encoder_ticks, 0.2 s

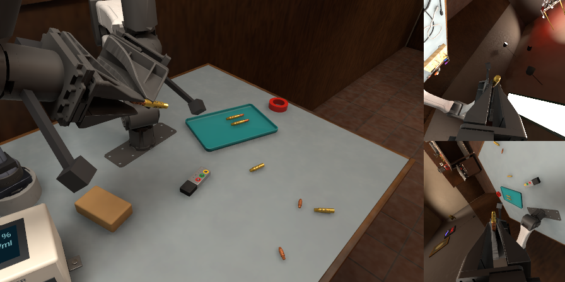R joints 55 -2 92 29 61 -87, 294 108 305, 4 90 -43, -34 -40 -85, 19. L joints 25 -63 154 -9 63 -55, 286 142 294, 60 -79 14, 34 40 85, 9. Camera 584 -111 527, -46 64 -62, 79 62 5
2672,2027,3095,2383,2742,1060,19,2337,1326,3797,1946,2764,1423,9

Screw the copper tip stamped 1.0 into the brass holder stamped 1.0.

2673,2025,3097,2422,2745,820,18,2337,1326,3797,1946,2764,1423,4
